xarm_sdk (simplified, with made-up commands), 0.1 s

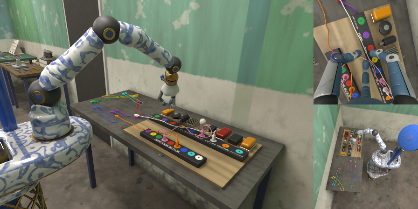R 602 -147 166, 26 31 -91, 67 -74 -6, 24, tips 0 -20 147, 17 10 147, -17 10 147. Base. Camera -144 -814 558, 65 66 -37, 71 -70 1
arm.set_servo_cartesian([602.1, -146.8, 166.2, -175.9, -23.6, 40.8])
arm.set_gripper_position(142)
arm.move_thumb(0.0, -20.3, 146.6)
arm.move_index(16.9, 9.8, 146.8)
arm.move_middle(-17.1, 9.7, 146.8)
base.move(0.0, 0.0, 0.0)

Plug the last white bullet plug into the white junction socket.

arm.set_servo_cartesian([601.6, -97.2, 164.1, -166.9, -21.7, 32.3])
arm.set_gripper_position(141)
arm.move_thumb(0.0, -20.6, 146.8)
arm.move_index(17.0, 10.0, 147.2)
arm.move_middle(-17.0, 9.7, 146.8)
base.move(0.1, -0.1, 0.0)
